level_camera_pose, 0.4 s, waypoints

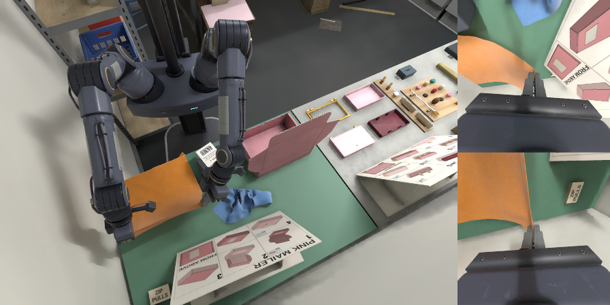R -347 787 96, -13 94 -32, 41 -24 -88, 2. L -109 788 206, -43 80 -42, 42 -24 -88, 2. Base. Camera 1754, -3 89 45, 100 3 0
R413697274487594468541476412002 L473697302457580458542476412002 B500500500

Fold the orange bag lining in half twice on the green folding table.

R414697271487594467541475412004 L474697299457579458542476413004
